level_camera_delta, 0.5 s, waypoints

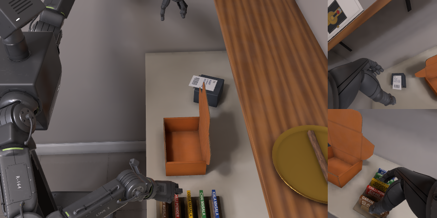R -5 1079 698, -1 92 39, 100 0 3, 65, tips 13 0 105, 20 75 106, 5 79 105, -8 34 56, -18 33 51. L 29 767 1245, 1 99 -11, -96 -2 -28, 66, tips 13 0 105, 18 -78 106, 3 -79 105, -10 -79 102, -24 -81 89. Base. Camera 1230, 0 71 71, 100 1 0

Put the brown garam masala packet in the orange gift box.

R497546500499499500460t500520500i500481500m500479500r500500500l500500500 L516645487441519493461t500482500i500519500m500520500r500521500l500519502 B500500500
